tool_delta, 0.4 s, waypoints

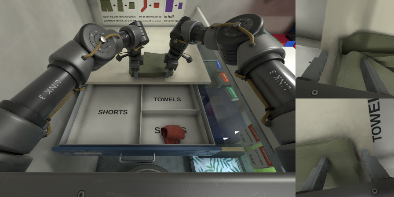R 119 527 580, -17 98 10, -6 9 -99, 62. L -68 529 572, 0 100 8, 0 -8 100, 62. Base. Head 0 54. Camera 697, 0 81 58, 100 0 0

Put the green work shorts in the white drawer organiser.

R501495504 L494506504 B500500500 E500500
